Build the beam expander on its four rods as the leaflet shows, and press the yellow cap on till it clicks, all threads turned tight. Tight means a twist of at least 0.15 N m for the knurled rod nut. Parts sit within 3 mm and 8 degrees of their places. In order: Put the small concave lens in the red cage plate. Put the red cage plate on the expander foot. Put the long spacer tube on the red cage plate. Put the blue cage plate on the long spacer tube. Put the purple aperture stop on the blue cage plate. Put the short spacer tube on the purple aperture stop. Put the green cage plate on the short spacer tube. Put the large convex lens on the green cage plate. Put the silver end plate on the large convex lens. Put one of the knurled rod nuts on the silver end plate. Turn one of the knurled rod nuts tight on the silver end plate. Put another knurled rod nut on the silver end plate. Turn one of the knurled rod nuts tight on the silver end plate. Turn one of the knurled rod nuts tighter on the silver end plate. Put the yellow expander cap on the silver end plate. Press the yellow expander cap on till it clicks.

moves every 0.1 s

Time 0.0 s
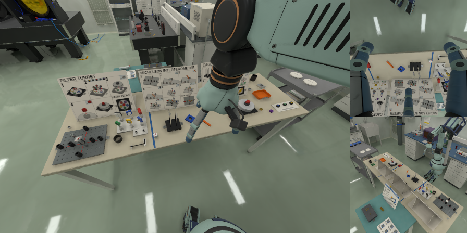C551 R524574303500600499406500534142t500418647i571541647m429541647e554505222

hold
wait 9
R500497500
R500489501e499490499
R500484501501500500500e499482499
R501485502e499480499
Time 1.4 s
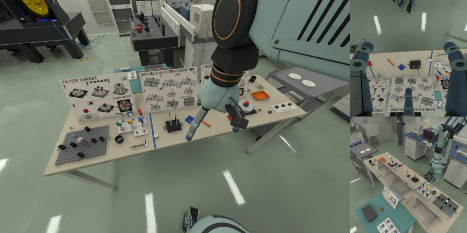C551 R524573304500600501406500534142t500418647i571541647m429541647e554506222

R501495501499500500500e499489500
hold
hold
hold
R500499500
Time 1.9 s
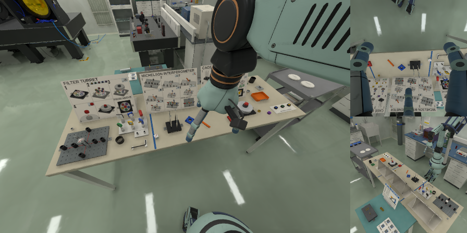C551 R524574304500600500406500534142t500418647i571541647m429541647e554505222

Rt500501500i499500500m501500500
R502506509500503500500t500512500i490494500m510494500
R503514520500509500500
R506524533500515500500t500510499i491495499m509495499
R508533544500519500500t500507499i491495499m509495499
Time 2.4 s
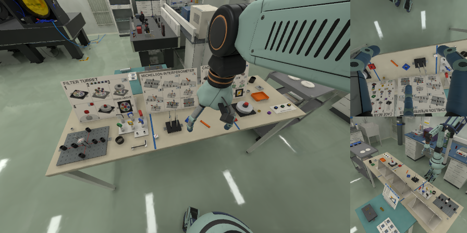C551 R526581314500600499413500549121t500431647i559534647m441534647e551505229

R509539545500520500500t500506500i490495500m510495500
R508543542501519500500t500505500i490494500m510494500
R506540530501513500500t500506500i489494500m511494500
R503533515501507500500t500507500i490494500m510494500
R501521505t500508500i490494500m510494500
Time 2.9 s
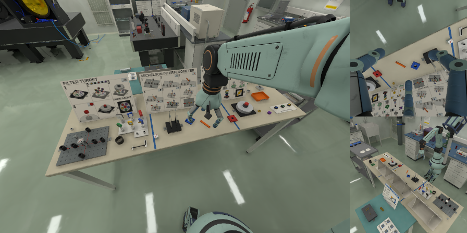C551 R530601329499600499427500568090t500442646i543525647m457525647e547510249

R500508500t500509500i490494500m510494500
R500501500t500509500i490494500m510494500
Rt500509500i490494500m510494500
Rt500511500i490494500m510494500
Rt500512500i490494500m510494500
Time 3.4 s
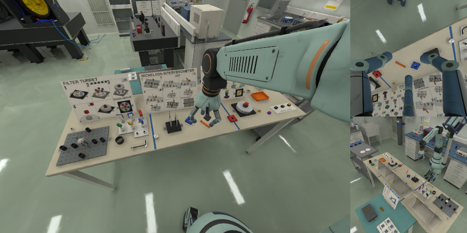C551 R530602330499600499427500568056t500457647i529517647m471517647e547510250

Rt500512500i496497500m504497500
Rt500512500i495497500m505497500
Rt500506500i498499500m502499500
Rt500511496i483490493m517490493
Rt500503500i496498499m504498499 B500503502
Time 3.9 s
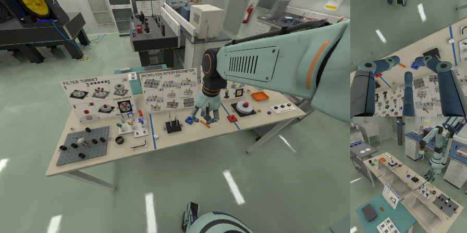C551 R530602330499600500427500568026t500474645i516509644m484509644e547510250

Rt500514495i484491492m516491492 B501506504
Rt500500502i507504503m493504503 B502508506
B502511507
B502514509
B502517511
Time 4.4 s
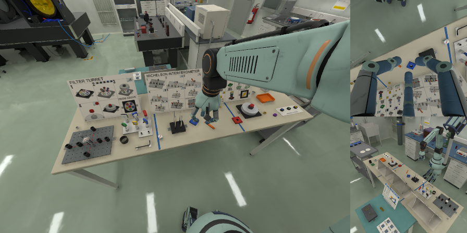C551 R530602330499600500427500568033t500475646i521512646m479512646e548510249

B503519513
B504522515
B504524516
B504526517
B504528519
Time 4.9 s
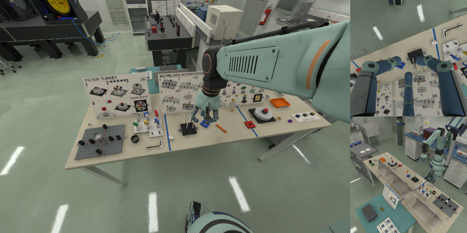C551 R530602330499600500427500568034t500474647i522512646m478512646e549510249

B504530520
B505531521
B505533523
B505536524
B506537525
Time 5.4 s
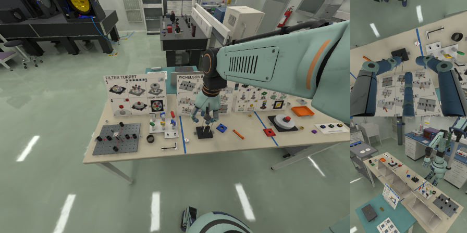C551 R530602330499600500427500568034t500474647i522512646m478512646e549510249

B506537525
B506539526
B505540526
B505540526
B506540527
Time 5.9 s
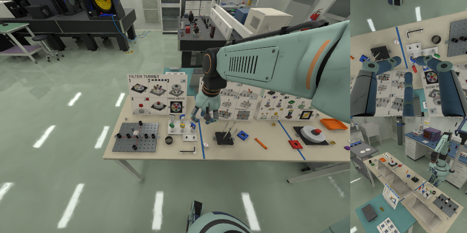C551 R530602330499600500427500568034t500474647i522512646m478512646e550510249

B506540528
B506539527
B506539526
B506539525
B505539526
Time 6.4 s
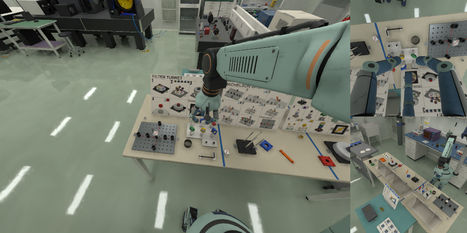C551 R530602330499600500427500568034t500474647i522512646m478512646e549510249

B505538525
B505536524
B505534523
B505533523
B505532522
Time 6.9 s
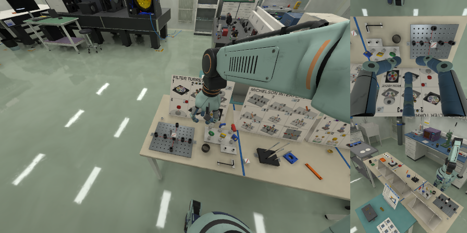C551 R530602330499600500427500568034t500474647i522512646m478512646e549510249

B505530520
B505528518
B504525517
B503523516
B503521515
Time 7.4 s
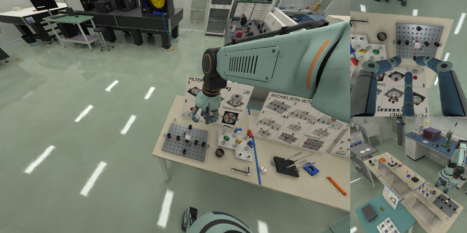C551 R530602330499600499427500568034t500474647i522512646m478512646e548510249

B503519512
B503516510
B502513509
B502510507
B501508505
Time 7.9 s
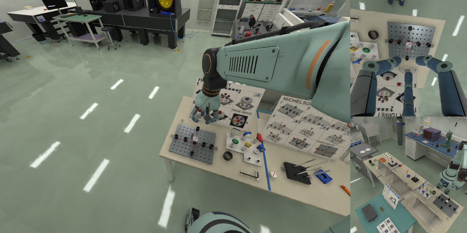C551 R530602330499600500427500568034t500474647i522512646m478512646e548510249

B501505503
hold
hold
hold
hold
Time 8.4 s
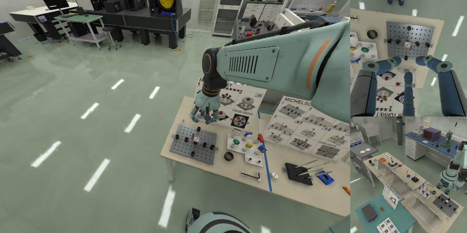C551 R530602330499600500427500568034t500474647i522512646m478512646e547510250

hold
R497512511
R494525523
R490536533
R488543538
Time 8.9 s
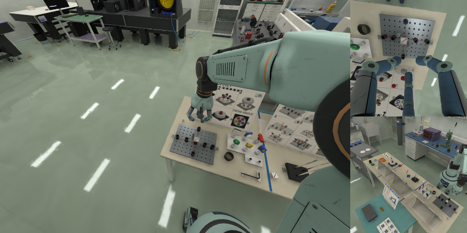C551 R527614340499600499427500568034t500474647i522512646m478512646e545514260

R488546541
R488545541501499500500
R488545541
R488546541
R488546541
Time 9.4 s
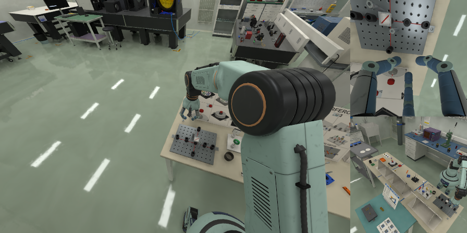C551 R521639362500600498427501568034t500474647i522512646m478512646e539533285

R488545540
R488544539
R488542538502500500500
R491533530
R493524521
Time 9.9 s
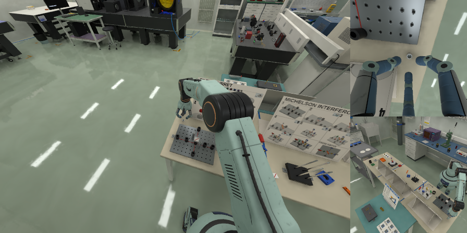C551 R515660381500600499427501568034t500474647i522512646m478512646e534559303

R497511511
R499504503
hold
hold
hold
R500501500
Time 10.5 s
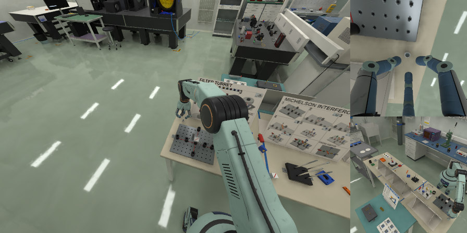C551 R515662382500600500427500568034t500474647i522512646m478512646e533564305

R501501498
R501502497
R501502498
R500504499
R500505500
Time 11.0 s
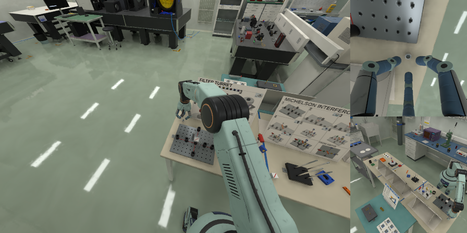C551 R515663382500600500427500568034t500474647i522512646m478512646e533563305

R500506500
R500505500
R500506500
R500506500
R500506500
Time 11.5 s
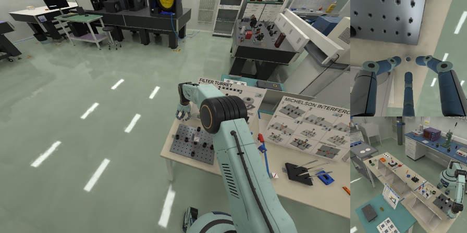C551 R515666381500600500427500568034t500474647i522512646m478512646e533565305

R500505500
R500505500
R500505500
R500506500
R500506500
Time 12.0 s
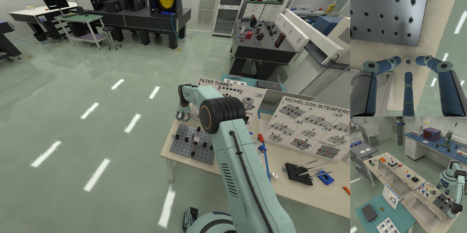C551 R515669381500600500427500568034t500474647i522512646m478512646e533566306

R500506500
R500506500
R500506500
R500505500
R500505500
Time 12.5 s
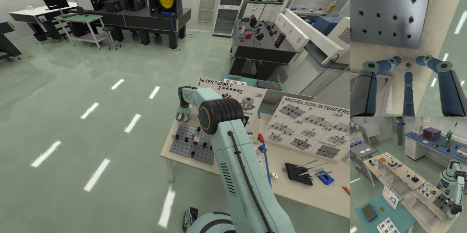C551 R515672381500600500427500568034t500474647i522512646m478512646e533568306

R500506500
R500506500
R500505500
R500506500
R500506500
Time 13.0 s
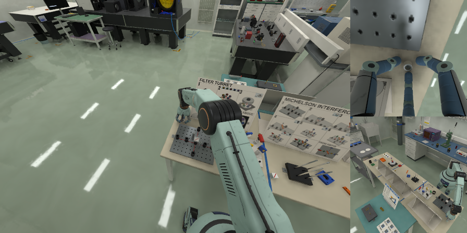C551 R515675382500600500427500568034t500474646i522512646m478512646e533570307

R500500500
hold
R500500500t500499500
hold
Ri501501500
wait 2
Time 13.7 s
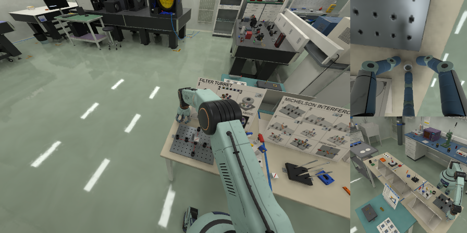C551 R515674381500600500427500568036t500474646i523513646m478513646e533570307

R501498499
R501497499500499499500t500505500i496498500m504498500
hold
R500499500500500500500t500505500i496498500m504498500
Rt500505500i496498500m504498500
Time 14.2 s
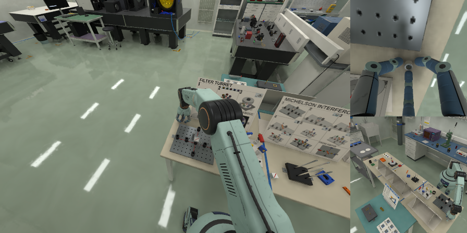C551 R516674381500600500426500567026t500479646i519511646m482511646e533569307

Rt500505500i496498500m504498500
Rt500505500i496497500m504498500
Rt500505500i496497500m504497500
Rt500505500i496497500m504497500
Rt500503500i496498500m504497500
Rt500502498i497498498m504498498
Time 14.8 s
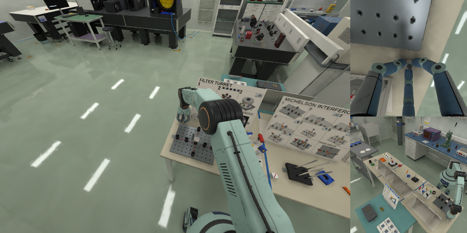C551 R516673381500600500426500567015t500486647i514508647m486508647e533569307

Rt500505496i493496495m508496495
Rt500509495i489494493m511494493
hold
Ri490494495
hold
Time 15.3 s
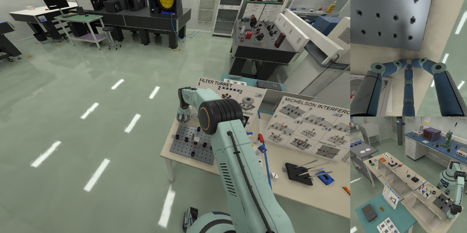C551 R516674381500600500426500567013t500486646i513508646m488507646e533569307

hold
R500484500
R501467499
R505453495500502500500
R511448489499503500500
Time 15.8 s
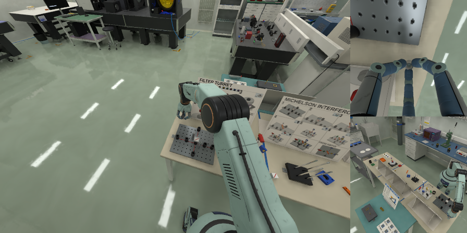C551 R516661380500600500427500568013t500486646i514508646m488507646e534561303

R520450483500506500500
R528457476500509500500
R535468469499511500500
R541479463499512500500
R544491461499513500500
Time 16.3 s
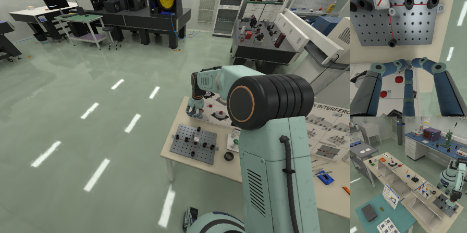C551 R532641366500600501439499579013t500486646i514508646m488507646e543537290

R546496460499514500500
R546499460499514500500
R545500461499513499500
R544501461499513499500
R544500461499513500500
